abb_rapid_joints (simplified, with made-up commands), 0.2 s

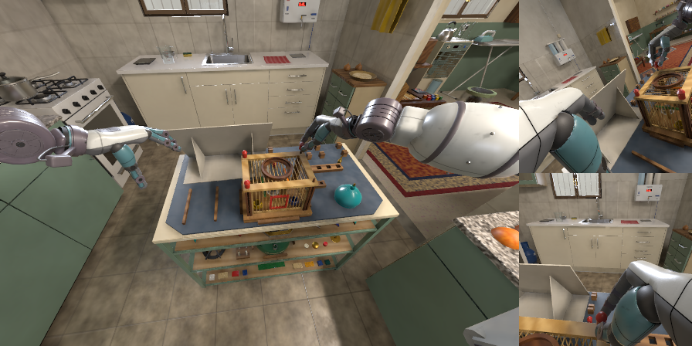R joints 89 80 -69 124 54 -45 83, 684 -309 237, 20 50 -85, 96 -29 5, 3, tips 22 40 153, 24 73 155, 9 55 82. L joints 121 71 -97 123 90 -34 11, 646 181 278, 8 -28 -96, -72 65 -25, 119, tips 21 14 152, 30 -129 154, 5 -130 155. Torso joints 450. Base. Head -14 46. Camera 210 -19 628, 68 -16 -72, -24 -97 0
T_ROB_R: MoveAbsJ [88.8,80.0,-68.8,123.7,54.3,-44.6,82.6], v10, fine, tool0;
T_ROB_R: g_MoveTo 3.3;
T_ROB_R: Set_thumb [21.8,40.5,153.2];
T_ROB_R: Set_index [24.4,73.4,155.3];
T_ROB_R: Set_middle [8.9,54.9,81.6];
T_ROB_L: MoveAbsJ [120.9,71.5,-97.3,122.6,90.0,-34.5,10.6], v10, fine, tool0;
T_ROB_L: g_MoveTo 119.0;
T_ROB_L: Set_thumb [21.1,14.1,151.7];
T_ROB_L: Set_index [29.8,-129.4,153.6];
T_ROB_L: Set_middle [5.4,-129.8,154.8];
Set_torso [450.1];
Set_base [0.0,0.0,0.0];
Set_head [-13.6,45.7];

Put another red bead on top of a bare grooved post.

T_ROB_R: MoveAbsJ [88.3,79.9,-69.0,123.6,52.9,-44.4,83.0], v10, fine, tool0;
T_ROB_R: g_MoveTo 0.6;
T_ROB_R: Set_thumb [22.7,45.8,152.0];
T_ROB_R: Set_index [25.1,68.2,153.9];
T_ROB_R: Set_middle [8.9,54.9,81.7];
T_ROB_L: Set_thumb [21.0,13.4,152.3];
T_ROB_L: Set_index [29.7,-128.7,153.6];
T_ROB_L: Set_middle [5.3,-129.5,154.7];
Set_base [0.0,-0.1,0.0];
